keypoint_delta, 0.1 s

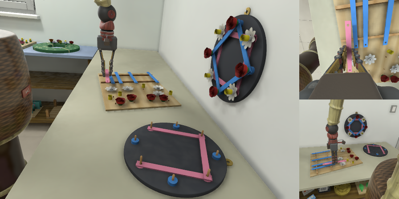R -192 300 925, 0 100 1, 97 0 23, 17. Base. Camera 1161, 4 42 90, 100 -10 0

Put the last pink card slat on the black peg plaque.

R524500450505500500496500495 B500500500
